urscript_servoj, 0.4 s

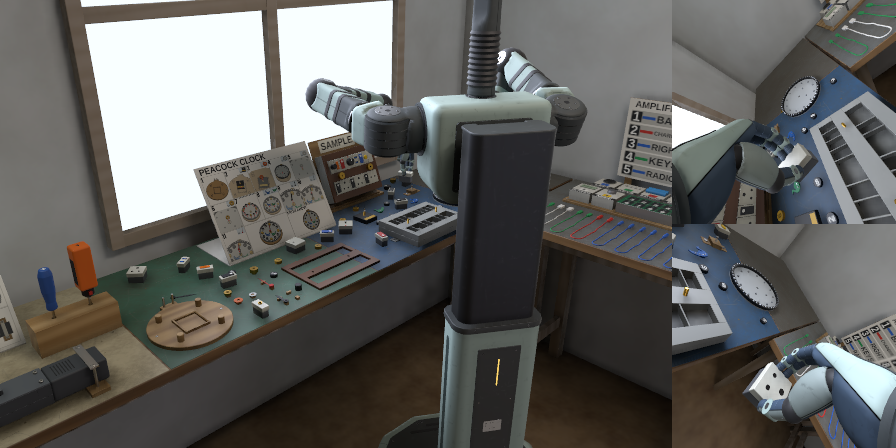R joints 112 2 34 134 70 29 76, 381 -198 120, 1 1 -100, 77 -64 0, 40, tips 13 12 105, 20 64 105, 5 64 105, -9 36 47. L joints 99 27 70 96 41 12 -61, 544 30 188, -1 -1 -100, -78 63 0, 16, tips 13 -25 104, 19 -54 105, 5 -53 105, -8 -36 47. Torso joints 819. Base. Camera -1217 537 800, 91 -14 -40, -16 -99 -2
servoj([1.9600, 0.0351, 0.5895, 2.3301, 1.2153, 0.5108, 1.3215]) # right
rq_move(129) # right
set_thumb([0.013, 0.012, 0.105]) # right
set_index([0.020, 0.064, 0.105]) # right
set_middle([0.005, 0.064, 0.105]) # right
set_ring([-0.009, 0.036, 0.047]) # right
servoj([1.7343, 0.4656, 1.2228, 1.6833, 0.7196, 0.2099, -1.0658]) # left
rq_move(204) # left
set_thumb([0.013, -0.025, 0.104]) # left
set_index([0.019, -0.054, 0.105]) # left
set_middle([0.005, -0.053, 0.105]) # left
set_ring([-0.008, -0.036, 0.047]) # left
set_torso([0.819])
set_base([0.000, 0.000, 0.0000])

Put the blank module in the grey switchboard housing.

servoj([1.9714, 0.0379, 0.5947, 2.3390, 1.2165, 0.5039, 1.3215]) # right
rq_move(176) # right
set_thumb([0.014, 0.037, 0.100]) # right
set_index([0.019, 0.053, 0.103]) # right
set_middle([0.004, 0.053, 0.102]) # right
set_ring([-0.008, 0.035, 0.047]) # right
servoj([1.5846, 0.1512, 1.1788, 1.2070, 0.5578, -0.0440, -1.3824]) # left
rq_move(250) # left
set_thumb([0.016, -0.054, 0.091]) # left
set_index([0.018, -0.039, 0.100]) # left
set_middle([0.004, -0.038, 0.098]) # left
set_torso([0.816])
set_base([0.000, 0.000, -0.0002])
